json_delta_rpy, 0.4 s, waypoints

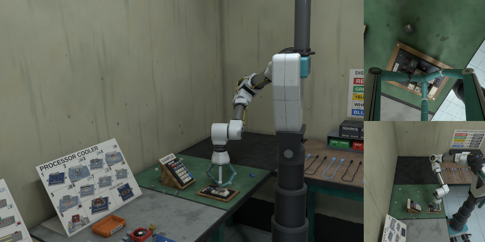R 323 -119 11, 0 0 -100, -97 25 0, 0, tips 0 -4 166, 5 3 167, -5 3 167. Base. Camera -156 1266 724, 42 -88 -24, -91 -42 -6

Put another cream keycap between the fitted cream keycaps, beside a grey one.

{"arm": {"position": {"x": 6.3, "y": -13.6, "z": 10.0}, "rotation": {"roll": 0.0, "pitch": 0.1, "yaw": -7.0}, "thumb": {"thumb_x": 0.0, "thumb_y": -1.0, "thumb_z": -2.0}, "index": {"index_x": -2.0, "index_y": -1.0, "index_z": -3.0}, "middle": {"middle_x": 2.0, "middle_y": -1.0, "middle_z": -3.0}}, "base": {"forward": 0.1, "left": 0.3, "turn_left": 0.0}}
